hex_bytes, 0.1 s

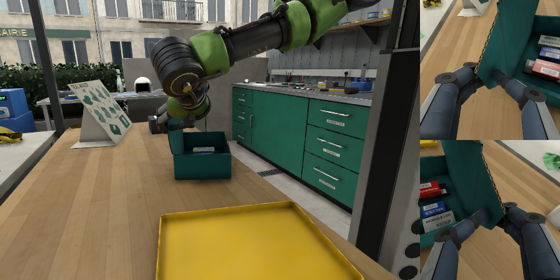R -109 140 932, -49 54 -68, -87 -29 40, 2, tips 0 -10 146, 12 9 147, -12 10 147. L -106 141 589, -50 54 67, 86 29 41, 2, tips 0 10 146, 12 -9 147, -12 -9 148. Base. Camera 316, -1 29 96, 100 2 0

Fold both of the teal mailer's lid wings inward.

8047CC7E87757B789CFFF80086C7CD8007DE7E08007C47DC80583D7E88867A7767FFF8007AA7D78008297DA80084A7E3800800800
